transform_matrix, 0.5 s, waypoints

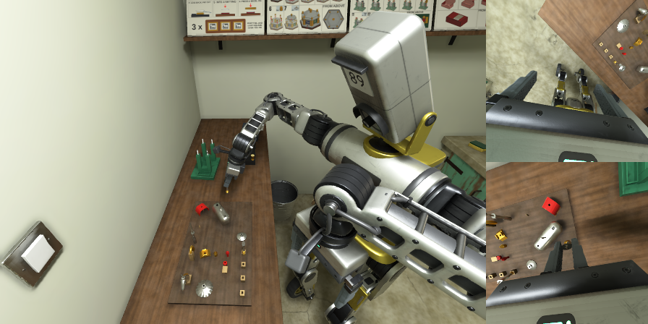R 334 -402 153, 30 -16 -94, -51 -86 -1, 19. L 379 140 378, 0 0 -100, 0 -100 0, 110. Base. Camera 596 275 809, -36 -71 -61, -88 47 -3
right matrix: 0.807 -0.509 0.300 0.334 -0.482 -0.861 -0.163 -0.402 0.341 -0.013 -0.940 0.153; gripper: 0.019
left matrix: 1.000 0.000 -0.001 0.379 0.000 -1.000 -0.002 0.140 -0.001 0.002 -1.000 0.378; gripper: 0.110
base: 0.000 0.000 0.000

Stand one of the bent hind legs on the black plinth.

right matrix: 0.805 -0.514 0.297 0.237 -0.484 -0.858 -0.172 -0.575 0.343 -0.005 -0.939 0.155; gripper: 0.013
left matrix: 1.000 0.000 0.000 0.379 0.000 -1.000 -0.001 0.140 0.000 0.001 -1.000 0.378
